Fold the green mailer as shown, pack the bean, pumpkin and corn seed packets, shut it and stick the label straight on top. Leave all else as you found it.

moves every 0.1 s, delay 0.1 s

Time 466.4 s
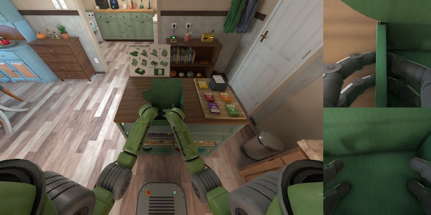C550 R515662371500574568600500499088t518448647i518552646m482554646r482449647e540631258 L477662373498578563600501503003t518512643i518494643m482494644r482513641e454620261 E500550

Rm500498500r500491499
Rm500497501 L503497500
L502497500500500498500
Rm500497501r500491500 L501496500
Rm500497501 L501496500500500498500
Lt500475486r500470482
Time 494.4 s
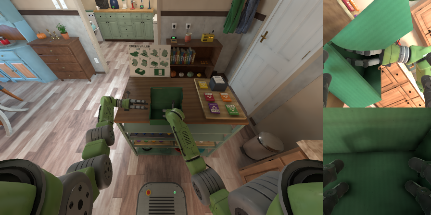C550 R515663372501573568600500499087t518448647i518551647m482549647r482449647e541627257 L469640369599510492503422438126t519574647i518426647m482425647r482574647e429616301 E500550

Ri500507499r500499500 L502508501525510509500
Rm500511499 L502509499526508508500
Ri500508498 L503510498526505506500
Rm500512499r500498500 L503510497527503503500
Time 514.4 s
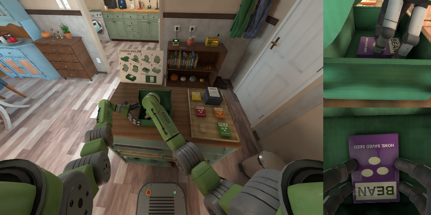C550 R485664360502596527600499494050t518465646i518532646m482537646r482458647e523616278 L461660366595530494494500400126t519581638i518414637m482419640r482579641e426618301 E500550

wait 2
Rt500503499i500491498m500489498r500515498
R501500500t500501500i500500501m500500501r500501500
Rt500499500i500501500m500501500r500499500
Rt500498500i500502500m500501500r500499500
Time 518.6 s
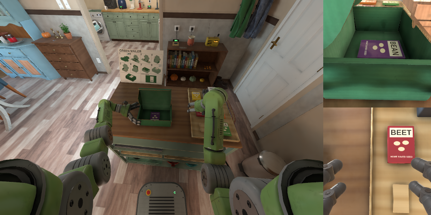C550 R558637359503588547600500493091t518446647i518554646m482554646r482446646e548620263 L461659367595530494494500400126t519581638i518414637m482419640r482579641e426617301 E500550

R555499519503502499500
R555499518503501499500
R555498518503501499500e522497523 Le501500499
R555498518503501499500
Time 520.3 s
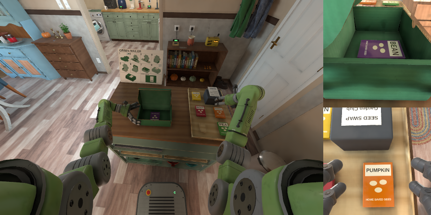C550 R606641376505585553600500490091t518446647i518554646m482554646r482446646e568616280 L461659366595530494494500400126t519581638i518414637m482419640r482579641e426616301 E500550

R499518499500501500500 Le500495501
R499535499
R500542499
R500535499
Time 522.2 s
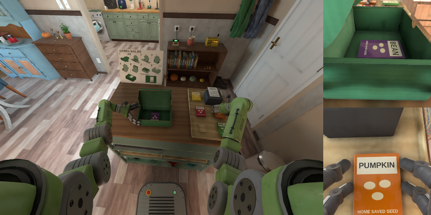C550 R606662376506585553599500489063t518458647i518537646m482541646r482459646e566623277 L461660366595530494494500400126t519581638i518414637m482419640r482579641e425616301 E500550

Rt500505500
Ri500494500m500493500r500507500
Rt500515497i500477495m500475495r500525496
Rt500527492i500460485m500457486r500543487
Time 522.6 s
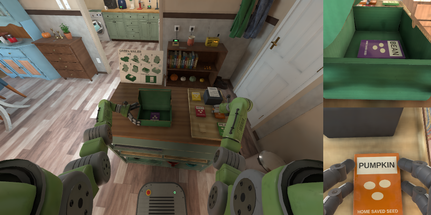C550 R606662376506585553599500489055t518464647i518535646m482542647r482458646e566623277 L461660366595530494494500400126t519581638i518414637m482419640r482579641e425616301 E500550

Rt500529489i500460481m500452481r500548482
Rt500488503i500519505m500495500r500506500
Rm500495501r500507501
Rm500494500r500508500
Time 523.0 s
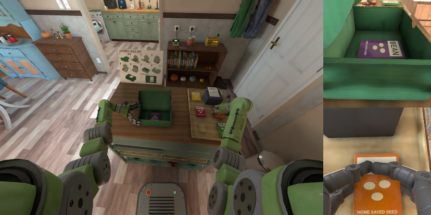C550 R606662376506585553599500489000t518486641i518502636m482539646r482460646e566624277 L461660366595530494494500400126t519581638i518414637m482419640r482579641e425616301 E500550

Ri500515502m500491500r500510500
R500500500m500489499r500511499
Rm500488499r500512499
Rm500487499r500513499
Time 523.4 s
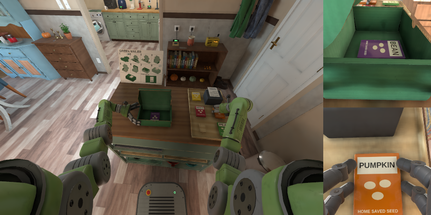C550 R606662376506585553599500489053t518465647i518534647m482541647r482459647e566623277 L461660366595530494494500400126t519581638i518414637m482419640r482579641e425616301 E500550

R500498499m500486499r500514499
R500490499m500485498r500515498
R500480500m500484498r500516498
R500469500m500483498
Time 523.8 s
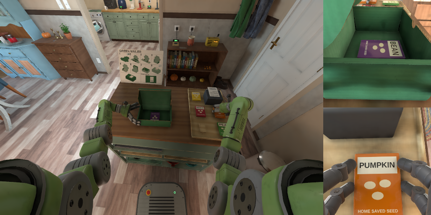C550 R606659376506585553599500489054t518465647i518535647m482541647r482460647e566623277 L461660366595530494494500400126t519581638i518414637m482419640r482579641e425616301 E500550

R500465500m500482497r500517497
R500474499m500481497r500518497
Rm500480497r500519497
Rr500520497
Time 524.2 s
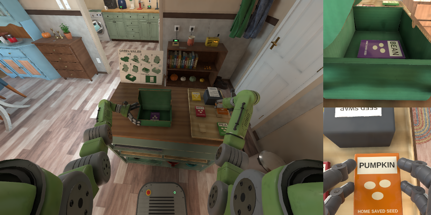C550 R606648376506585553599500489054t518465647i518535647m482540647r482460647e567619278 L461660366595530494494500400126t519581638i518414637m482419640r482579641e425616301 E500550

Rm500479496r500521496
Rm500478496r500522496
Rm500477496r500523496
R497488499m500476495r500524495
R493469498m500475495
R481463495m500474495r500525495
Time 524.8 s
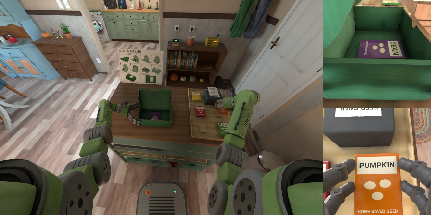C550 R606647375506585553599500489054t518465647i518535647m482540647r482460647e566618278 L461660366595530494494500400126t519581638i518414637m482419640r482579641e425616301 E500550

R463476490m500473494r500526494
R450491486r500527494
R446498485500499500500m500472493
R445501485m500471493r500528493
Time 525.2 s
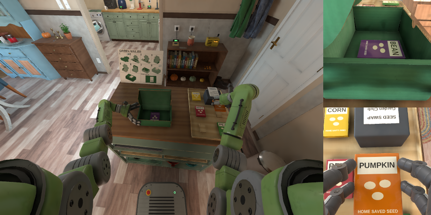C550 R593637372506585553599499489054t518465647i518535647m482540647r482460647e561616275 L461660366595530494494500400126t519581638i518414637m482419640r482579641e425616301 E500550

R445502485499498501500m500470493r500529493
R445502485r500530493e481508483 Le501500499
R445502485m500469492r500531492
R445502485m500468492
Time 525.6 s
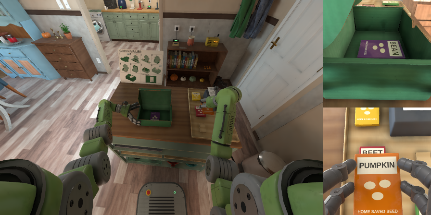C550 R571637367506585553600499491054t518465647i518535647m482540647r482460647e552620267 L461660366595530494494500400126t519581638i518414637m482419640r482579641e426616301 E500550

R446501485500499501500r500532492
R446502485500498501500m500467491r500533491
R446501485m500466491
R446501486m500465490r500534490
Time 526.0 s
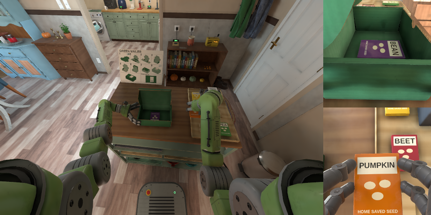C550 R549637361505584553600500492054t518465647i518535647m482540647r482461647e546621259 L461660367595530494494500400126t519581638i518414637m482419640r482579641e426615302 E500550

R446501486499499500500r500535490
R446502488m500464490
R446501492m500463489r500536490e488500505 Le501501499
R445501498500499501500m500462489r500537489e486499511
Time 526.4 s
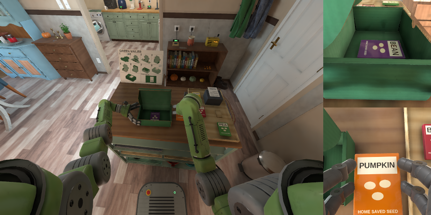C550 R527638355505585553600499493054t518465647i518535647m482540647r482461647e542621256 L461660367595530494494500400126t519581638i518414637m482419640r482579641e426615302 E500550

R445502503m500462488e482496515
R446503507m500461488r500538489e479494518
R447504511r500539488e476493522
R451509517m500460488e475495524 Le501501499
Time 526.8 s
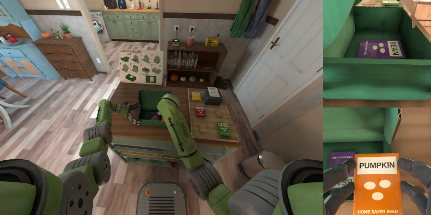C550 R504639356504585553600499493054t518465647i518535647m482539647r482461647e534619262 L461660367595530494494500400126t519581638i518414637m482419640r482579641e426615302 E500550

R457515523r500540488
R469523523m500459487r500540487
R484531516r500541487e492500509 Le501505498
R496533509m500458487
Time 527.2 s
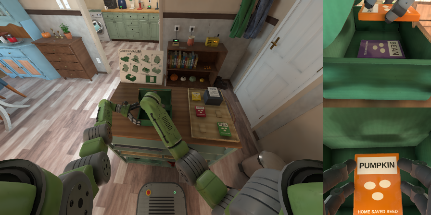C550 R486645365505585552600499493054t518465647i518535647m482539647r482461647e525617272 L461660366595530494494500400126t519581638i518414637m482419640r482579641e426615302 E500550

R502529504r500542487
R503524502
R503521500
R502515499
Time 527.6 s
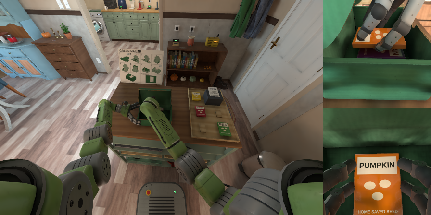C550 R484657367504585553600500493054t518465647i518535647m482539647r482461647e525619272 L461660366595530494494500400126t519581638i518414637m482419640r482579641e426616301 E500550

R501507499
hold
hold
hold
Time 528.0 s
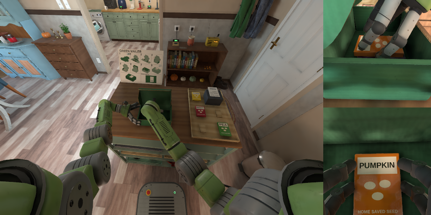C550 R485661367504585553600500494054t518465647i518535647m482539647r482461647e525621271 L461660367595530494494500400126t519581638i518414637m482419640r482579641e426616301 E500550

hold
hold
R502499500
R503499500
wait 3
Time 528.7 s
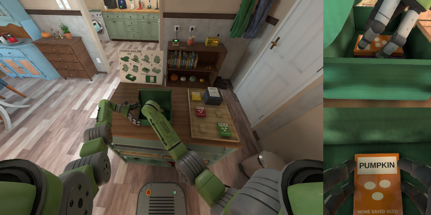C550 R485661367504585553600500494054t518465647i518535647m482539647r482461647e526621271 L461660367595530494494500400126t519581638i518414637m482419640r482579641e426616301 E500550

Rt500493500i500507500m500464490r500536490
Rt500488500i500512500m500470493r500530493
Rt500483500i500517500m500476496r500523496 Lt499482507m500573504r501428503
Rt500487500i500514500m500480497r500520497
Rm500482498r500517498
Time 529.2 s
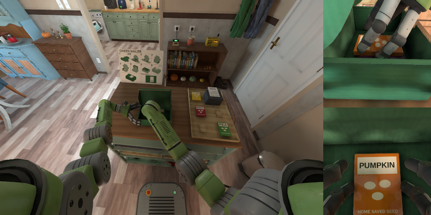C550 R485661367504585553600500494081t518451647i518548647m482540647r482460647e526621271 L461660367595530494494500400126t518581638i518414637m482419640r482579641e426616301 E500550

Rm500485498r500515498
Rm500487499r500512499
Rm500490499r500510499
Rm500492500r500507500
Rm500495500r500505500
Rm500497500r500502500
Rm500499500r500500499
Rm500502500r500498500
Rm500504500r500496500
Rm500507500r500494500
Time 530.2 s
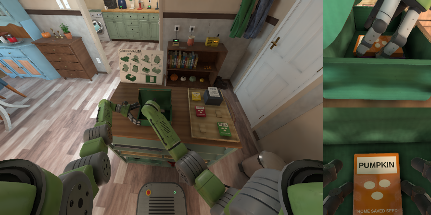C550 R485661367504585553600500494092t518446647i518554647m482542648r482457647e526621271 L461660367595530494494500400126t518581638i518414637m482419640r482579641e426616301 E500550

Rm500509500r500491500
Rm500509499r500492499
hold
Rr500497499
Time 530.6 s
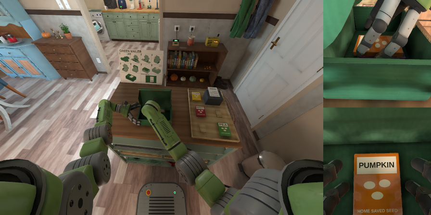C550 R485661367504585553600500494091t518446647i518554647m482550647r482449647e526621271 L461660367595530494494500400126t518581638i518414637m482419640r482579641e426616301 E500550

Rr500498500
Rm500501500
hold
R501492499
R501478498
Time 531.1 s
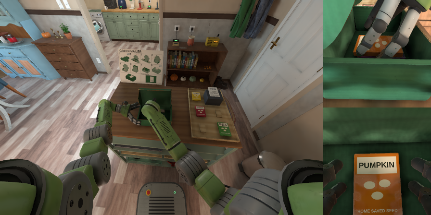C550 R485661367504585553600500494091t518446647i518554647m482554647r482446647e526621271 L461660367595530494494500400126t518581638i518414637m482419640r482579641e426616301 E500550

R500465495
R501458491
R507460483
R517466474
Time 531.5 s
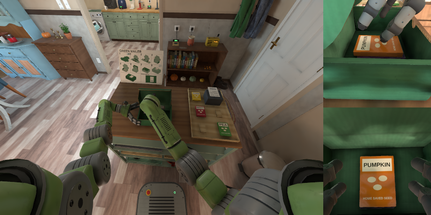C550 R485646365503584553600500494092t518446647i518554647m482554647r482446647e525617271 L461660367595530494494500400126t518581638i518414637m482419640r482579641e426616301 E500550

R529477474
R542486481
R550495489
R553498493
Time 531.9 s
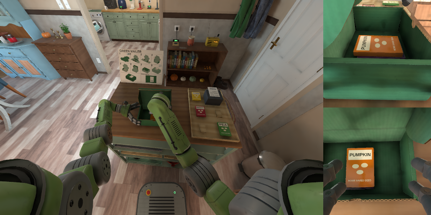C550 R498638356503584554600500494092t518446647i518554647m482554647r482446647e532616263 L461660367595530494494500400126t518581638i518414637m482419640r482579641e426615302 E500550

R553499495
R552499495
R541498495
R522499497
